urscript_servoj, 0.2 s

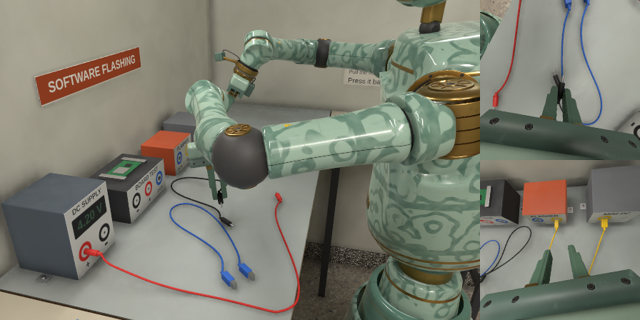R joints 94 47 -77 109 -142 96 21, 578 -189 169, 47 11 -88, 22 -98 -1, 30. L joints 90 26 -84 92 -139 127 134, 489 125 79, -15 12 -98, 91 40 -9, 10. Torso joints 269. Base. Camera 244 851 511, 24 -88 -42, -97 -26 0
servoj([1.6374, 0.8130, -1.3427, 1.9013, -2.4790, 1.6719, 0.3595]) # right
rq_move(186) # right
servoj([1.5784, 0.4455, -1.4704, 1.6016, -2.4297, 2.2221, 2.3412]) # left
rq_move(231) # left
set_torso([0.269])
set_base([0.000, 0.000, 0.0000])

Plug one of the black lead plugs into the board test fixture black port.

servoj([1.5992, 0.4621, -1.4843, 1.6071, -2.4184, 2.1612, 2.1988]) # left
rq_move(255) # left
set_base([0.000, 0.000, 0.0006])
